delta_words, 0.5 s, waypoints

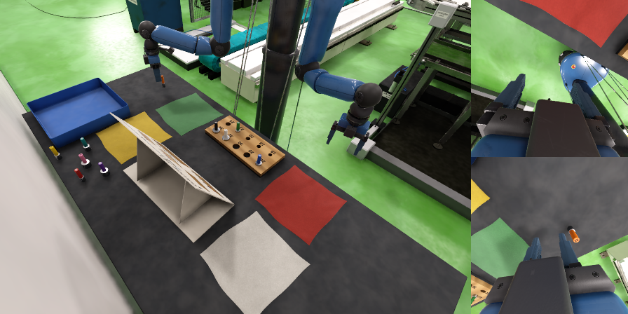R -368 688 1136, 1 100 -1, -32 1 95, 38. L 427 664 658, 0 100 0, -86 0 52, 94. Base. Camera 786, 2 75 66, 100 -3 0

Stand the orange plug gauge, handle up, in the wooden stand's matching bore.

R right 3 down 3 away 62 cw 3 B500500500
